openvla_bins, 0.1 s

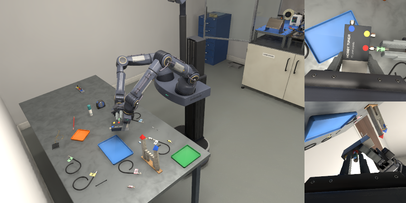R -229 117 1549, 10 62 -78, 86 -44 -24, 19. L -193 160 1489, -32 76 56, -10 -62 78, 60. Base. Camera 1070, -8 -83 -55

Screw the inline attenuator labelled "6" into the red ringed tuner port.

128 128 127 127 123 133 43 128 128 128 128 128 128 115 128 128 128
